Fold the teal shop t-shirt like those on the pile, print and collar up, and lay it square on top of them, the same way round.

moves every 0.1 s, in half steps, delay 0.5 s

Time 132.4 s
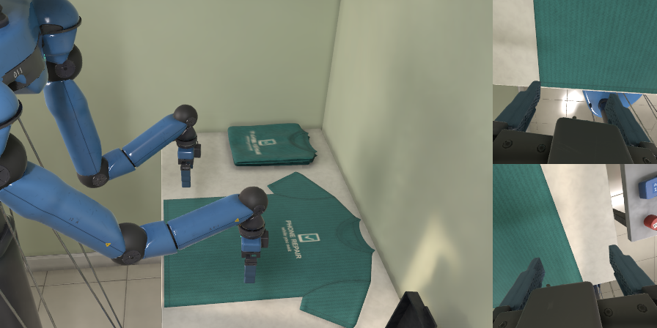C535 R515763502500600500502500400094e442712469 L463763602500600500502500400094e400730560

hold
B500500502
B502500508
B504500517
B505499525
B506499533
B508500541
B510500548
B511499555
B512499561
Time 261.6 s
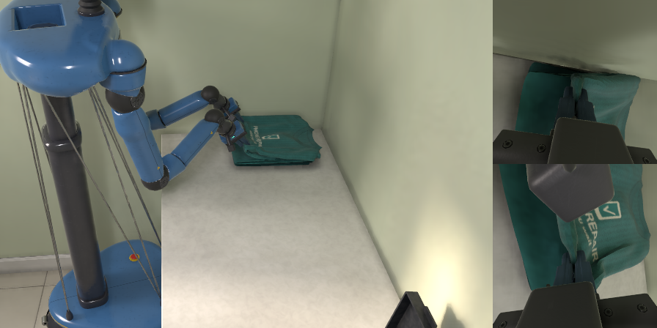C535 R513791694553574541578438511007e434771610 L506791740553574541578438511007e401772699

R488506498 L490504498
R492504498 L494502499
R496502499500500502500 L496502499500500502500
L496502499
hold
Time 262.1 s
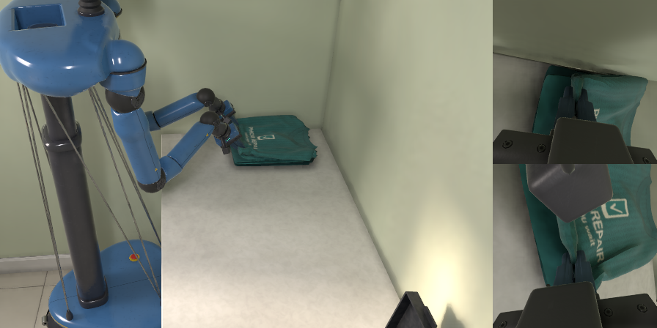C535 R508793693552575541579439511007e432772609 L502793739552575540579439511007e397772698

hold
R498500500
hold
hold
hold
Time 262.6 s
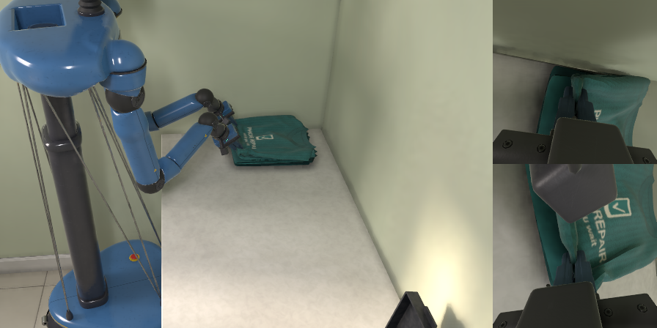C535 R507794693552575540579440511007e431772608 L500794739551576540579440511007e395773698

R500502500
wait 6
R498500500 L498500500500500500508
R496500499500500500512 L498500500500500500512
R494498499 L496498499
R492498498500500500526 L492496498500500500523
R492498498 L492496498
R492496500500500500530 L492498500500500500512
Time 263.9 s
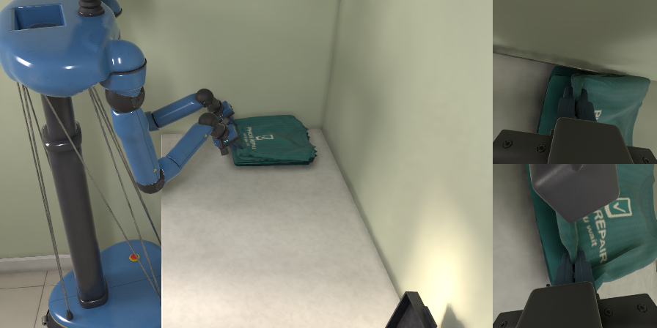C535 R507794693552575540579440511008e431772608 L500794739552576540579440511007e395773698

R492496500 L492498500
R490498498500500502514 L492498498500500500512
R490498498 L490498498
R490498498500500500510 L490496498500500500510
R490496498 L490496498
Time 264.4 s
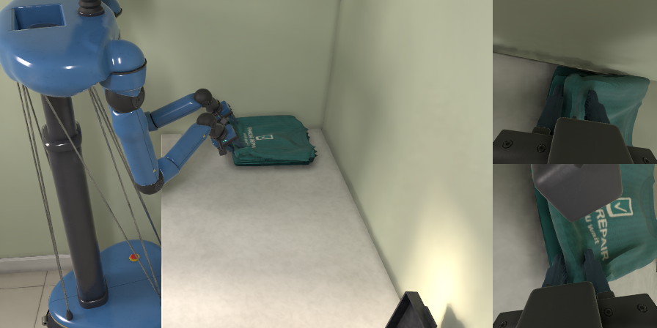C535 R505794693552575540579439511036e430772607 L499794739552575540579440511040e394773698

R490496498500500500504 L488498498500500500504
R490498498 L488498498
R488498500 L488496500
R486494499 L488494500
R484490497 L486490497
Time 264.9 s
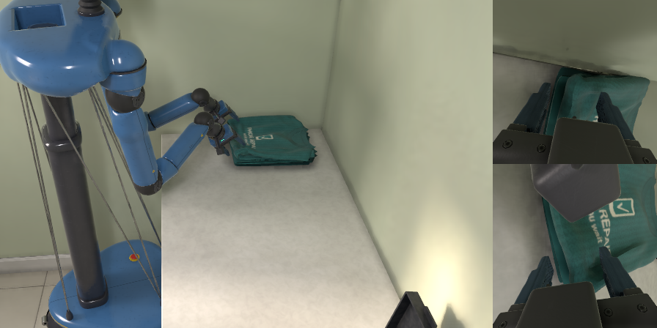C535 R503794692552576540579440511068e429772606 L496793738552575540579440511067e392773697

R484486497 L485486495
R484484497 L485484495
R485482495 L484484497
R485484495 L482484496
R487484493 L485484495
